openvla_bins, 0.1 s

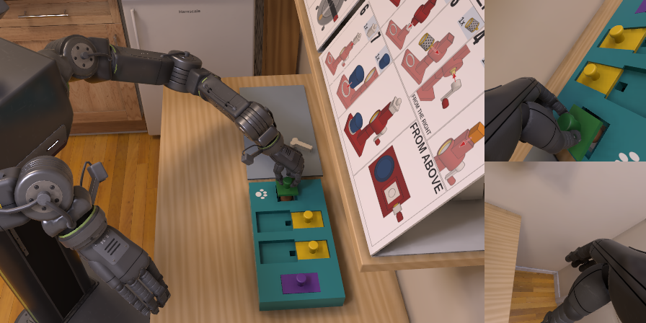R -156 175 748, 0 66 76, 87 37 -32, 81, tips 13 -10 103, 18 89 104, 3 90 105, -11 90 102, -24 88 86. L 115 54 1287, 0 65 76, -96 -22 19, 7, tips 13 -24 104, 13 -51 105, 5 -37 56, -8 -35 50, -18 -34 45. Base. Camera 1093, 0 -65 -76

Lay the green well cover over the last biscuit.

128 128 128 128 128 128 255 128 128 128 128 128 128 128 128 128 128 128 128 128 128 128 128 128 128 128 128 128 0 128 128 128 128 128 128 128 128 128 128 128 128 128 128 128 128 128 128
